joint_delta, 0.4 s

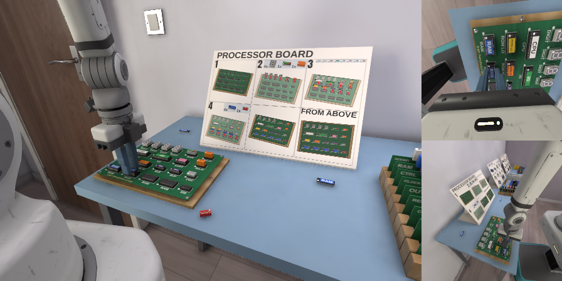R joints -13 28 138 -1 15 -61, 401 76 40, 0 -1 -100, 97 -25 0, 14. Torso joints 485. Base. Camera -12 -221 324, 88 20 -44, 19 -98 -6

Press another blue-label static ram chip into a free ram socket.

R499508499500493500494
